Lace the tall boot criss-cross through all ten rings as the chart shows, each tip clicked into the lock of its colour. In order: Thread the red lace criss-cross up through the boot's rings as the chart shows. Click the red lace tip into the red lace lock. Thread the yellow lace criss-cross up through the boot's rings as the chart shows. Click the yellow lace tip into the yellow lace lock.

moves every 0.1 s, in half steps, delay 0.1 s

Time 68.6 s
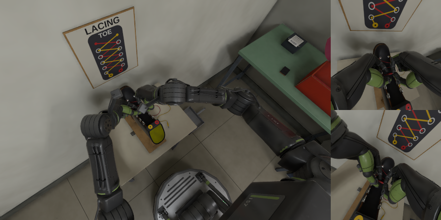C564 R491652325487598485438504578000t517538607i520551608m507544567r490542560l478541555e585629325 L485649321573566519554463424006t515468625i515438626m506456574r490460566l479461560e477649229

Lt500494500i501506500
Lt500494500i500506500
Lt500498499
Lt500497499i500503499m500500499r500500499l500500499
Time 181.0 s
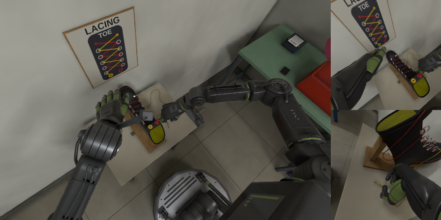C564 R522690325500600499402500478007t518531607i518563608m506544574r490540566l479539559e618622333 L478628302526596513544500410030t555396574i527356597m504347602r482355597l460377585e452615209

L460524493514484469500e498536452
L462526493514484469500
L462522493514484469500
L464522492512486471500
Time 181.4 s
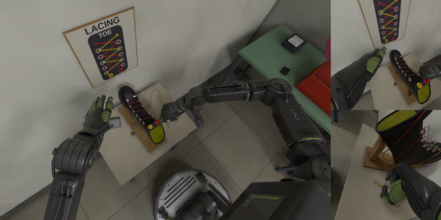C564 R522690325500600499402500478007t518531607i518563608m506544574r490540566l479539559e618622333 L470633301545586525554497416030t555396574i527356597m504347602r482355597l460377585e451622199

R500498500 L469520493511486474500
L478514496509490481500
L486508496507494488500
L495502497
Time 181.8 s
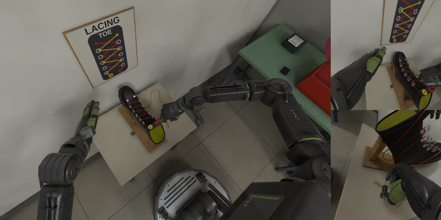C564 R522690325500600499402500478007t518531607i518563608m506544574r490540566l479539559e618622333 L463637301557573537560492421030t555396574i527356597m504347602r482355597l460377585e452628192

L499500498501498498500
hold
hold
hold
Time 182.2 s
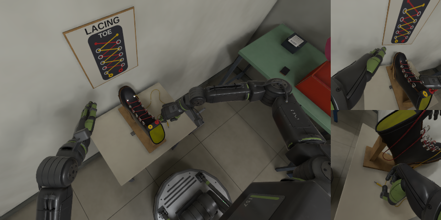C564 R522690325500600499402500478007t518531607i518563608m506544574r490540566l479539559e618622333 L462638301559571539561492422030t555396574i527356597m504347602r482355597l460377585e452629190

hold
hold
L504498501
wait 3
Lt503501501i499502502m500501501
Lt519519511i496510510m499518514r501509508l500501502
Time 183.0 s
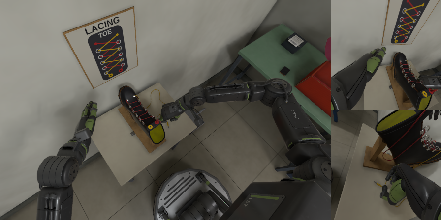C564 R522690325500600499402500478007t518531607i518563608m506544574r490540566l479539559e618622333 L463638301559571539561492422030t555397574i527357597m504347602r482355597l460377585e452629190

Lt522547530i492519518m499571522r503550523l502521515
Lt500576544i490527521m501602490r506592503l511563514
Lt457591540i492527517m503586461r507591464l517579485
Lt444573523i496521511m502541455r505554447l514559460
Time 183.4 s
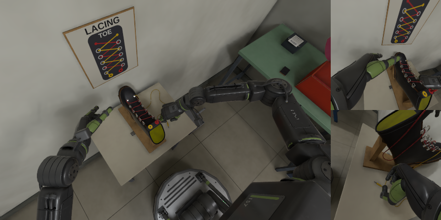C564 R522690325500600499402500478007t518531607i518563608m506544574r490540566l479539559e618622333 L463638301559571539561492421029t573452611i517380617m504436613r487428615l467420604e452629190

Lt455539506m501509477
Lt479519497i500503501m500502493l505502482
Lt490508497m500500495l502500495
Lt495505498r500500499l501500498
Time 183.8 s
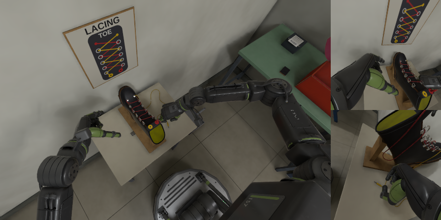C564 R522690325500600499402500478007t518531607i518563608m506544574r490540566l479539559e618622333 L463638301559571539561492421068t519509624i515395624m506457578r490460567l478461561e452629190

hold
hold
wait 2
R501506498 Lt500485502i500516502
R501514498 Lt500483499i500518498
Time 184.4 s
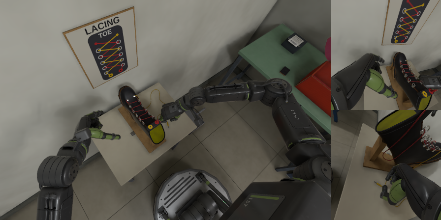C564 R522690325500600499402500478007t518531607i518563608m506544574r490540566l479539559e618622333 L463638301559571539561492422071t515512623i515395624m506456575r490460566l479461560e452629190

R501524498500502500500 Lt500485497i500516496
R499530498 Lt500490491i501513484
R501528498 Lt501489484i501511485
R502520499 Lt501489486i501510489
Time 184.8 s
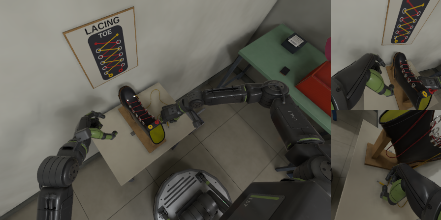C564 R522696325500600499402500479007t518531607i518563608m506544574r490540566l479539559e617625332 L463638301559571539561492422039t516492618i516419615m506456575r490460566l479461560e452629190

R502514499 Lt501488491i501510497
R500506500 Lt500489497i501512500
R500502500 Lt501488499i501512500
Li501506499
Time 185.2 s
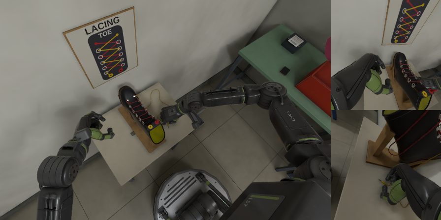C564 R522699325500600499402500479007t518531607i518563608m506544574r490540566l479539559e617627332 L463638301559571539561492422018t517477607i517432608m506456574r490460566l479461560e452629190

R501498498 Li501504500
Lt500496500i500502500
Lt499505499i500503499r500500499l500500499
Lt500502500i500501500
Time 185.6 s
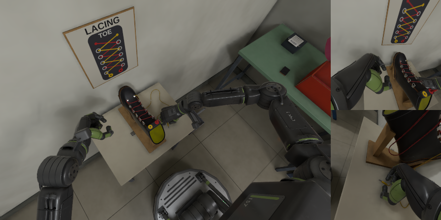C564 R522699325500600499402500479007t518531607i518563608m506544574r490540566l479539559e617627332 L463638301559571539561492422007t517469607i518437608m506457574r490460566l479461560e452629190

R502502499 Lt500501500i500502499
R502504499 Lt501494499i501506498m500500498r500500498l500500498
Lt500497500i500501500m501500500r500500501l501500500
Lt500498499i500501499r500500501
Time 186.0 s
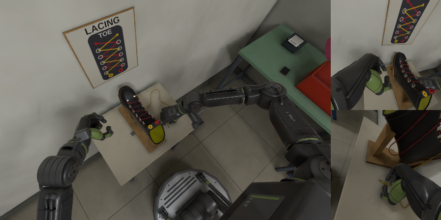C564 R522699325500600499402500479007t518531607i518562607m506544574r490540566l479539559e616627332 L463638301559571539561492422006t518469606i518441607m506457573r490460565l478461558e452629190

Lt500499501i500497501m500500501l500500501
hold
R502502499t500505500i500496501 Li500498501
R502500499
Ri501495500
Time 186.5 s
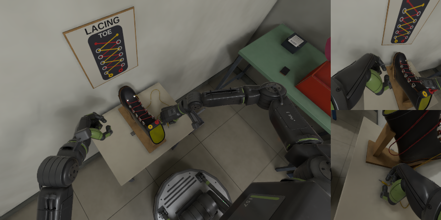C564 R522699325500600499402500479004t518533607i518561608m506544574r490540566l479539559e616627332 L463638301559571539561492422005t518468607i518438608m506457574r490460566l478461559e452629191

R504500499t500502500i501495500
Ri501495500
Rt500498500i500495500
Rt500496500i500495500
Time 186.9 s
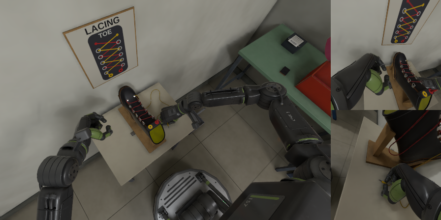C564 R522699325500600499402500479000t518536607i519555608m506544574r490540566l479539559e617627332 L463638301559571539561492421005t518468607i518438608m506457574r490460566l478461559e452629191

Rt500501499i500499499
Rt500505498i500497498m500500497r500500497l500500498
hold
Rm500500497r500500497l501500497
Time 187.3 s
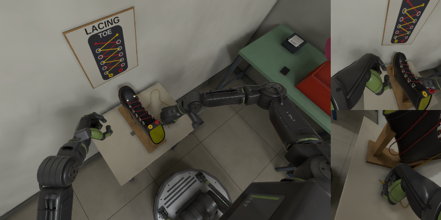C564 R522699325500600499402500479000t518536606i519553607m507544572r490540565l479539558e617627332 L463638301559571539561492421005t518468607i518438608m506457574r490460566l478461559e452629191

Rm500500497r500500497
Rm500500497r500500497l501501498
R500496500m500500497r500500497l500500498
R500494500
